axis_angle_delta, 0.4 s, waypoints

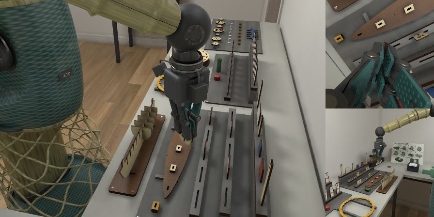R 719 -125 170, 1 1 -100, 44 90 1, 4. Base. Camera 959 -615 591, -43 71 -56, 86 51 -1

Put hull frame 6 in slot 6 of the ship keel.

position: -9.9 2.2 -1.5; rotation: 0.00 0.01 1.00 33.6; gripper: 0.0
base: 0.0 0.0 0.0
